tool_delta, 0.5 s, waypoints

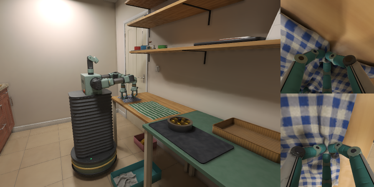R -224 532 1886, 1 100 1, -100 1 0, 4, tips 0 -12 144, 9 4 142, -8 3 142. L -83 530 1967, 0 100 0, 100 0 0, 6, tips 0 4 146, 10 -8 146, -14 -9 142. Base. Camera 546, 0 24 97, 100 -1 0

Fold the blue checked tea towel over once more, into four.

R500501473499501500501t500518490i480490487m519491488 L502501473500500500506t500479486i472518478m518512488 B500500500
